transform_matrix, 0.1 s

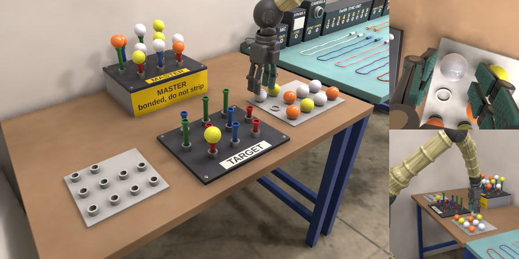R 674 -370 60, 0 0 -100, -29 -96 0, 54. Camera 257 476 514, 54 -63 -56, -78 -63 -4
matrix: 0.957 -0.289 0.003 0.674 -0.289 -0.957 0.002 -0.370 0.002 -0.003 -1.000 0.060; gripper: 0.054

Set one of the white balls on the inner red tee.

matrix: 0.957 -0.290 0.003 0.674 -0.290 -0.957 0.001 -0.369 0.003 -0.002 -1.000 0.036
